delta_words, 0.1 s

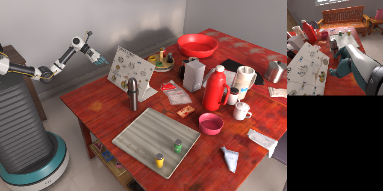R -265 805 1343, 59 73 34, 50 0 -87, 30, tips 15 16 124, 15 78 125, 7 44 74, -10 40 66, -21 39 59. Base. Camera 1124, 0 64 77, 100 0 0

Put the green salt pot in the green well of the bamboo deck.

R near 1 open 1t500500500i500500500m500500500r500500500l500500500 B499463501
